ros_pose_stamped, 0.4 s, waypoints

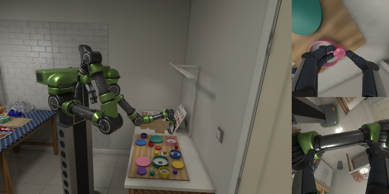R 271 -205 1460, 0 0 -100, 100 0 0, 126, tips 0 -75 146, 12 74 147, -12 74 147. L 428 766 902, 1 0 -100, 26 97 0, 28, tips 0 23 145, 12 -22 147, -12 -23 146. Base. Camera 1042 -834 1742, -49 83 -27, 85 52 4
right_pose: {position: {x: 0.2711, y: -0.2050, z: 1.4595}, orientation: {x: -0.707, y: -0.707, z: 0.001, w: 0.000}}
right_gripper: {position: 0.1261}
right_thumb: {thumb_x: 0.0000, thumb_y: -0.0748, thumb_z: 0.1456}
right_index: {index_x: 0.0115, index_y: 0.0736, index_z: 0.1467}
right_middle: {middle_x: -0.0115, middle_y: 0.0736, middle_z: 0.1467}
left_pose: {position: {x: 0.4282, y: 0.7662, z: 0.9022}, orientation: {x: 0.129, y: 0.992, z: 0.001, w: 0.005}}
left_gripper: {position: 0.0282}
left_thumb: {thumb_x: 0.0000, thumb_y: 0.0229, thumb_z: 0.1452}
left_index: {index_x: 0.0115, index_y: -0.0222, index_z: 0.1467}
left_middle: {middle_x: -0.0115, middle_y: -0.0227, middle_z: 0.1465}
base: {forward: 0.0000, left: 0.0000, turn_left: 0.000}

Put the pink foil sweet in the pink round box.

right_pose: {position: {x: 0.2711, y: -0.2047, z: 1.4596}, orientation: {x: -0.707, y: -0.707, z: 0.001, w: 0.001}}
left_pose: {position: {x: 0.4601, y: 0.7014, z: 0.8926}, orientation: {x: 0.129, y: 0.992, z: -0.003, w: 0.006}}
left_gripper: {position: 0.0132}
left_thumb: {thumb_x: 0.0000, thumb_y: 0.0183, thumb_z: 0.1441}
left_index: {index_x: 0.0115, index_y: -0.0181, index_z: 0.1458}
left_middle: {middle_x: -0.0115, middle_y: -0.0199, middle_z: 0.1461}
base: {forward: 0.0000, left: 0.0001, turn_left: 0.000}
